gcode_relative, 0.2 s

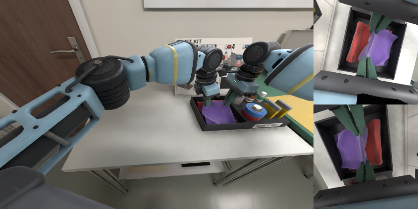R 649 -203 69, -3 7 -100, 95 30 -1, 4. L 625 -117 67, 10 -32 -94, -95 -31 1, 3. Base. Head 14 43. Camera 227 20 385, 71 18 -68, 24 -97 0

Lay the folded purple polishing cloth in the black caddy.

T1 G91 G1 X8.1 Y2.5 Z-20.1 A0.1 B-0.1 C0.0 S5.3
T2 G91 G1 X7.8 Y2.6 Z-20.0 A0.0 B0.0 C0.0 S5.4
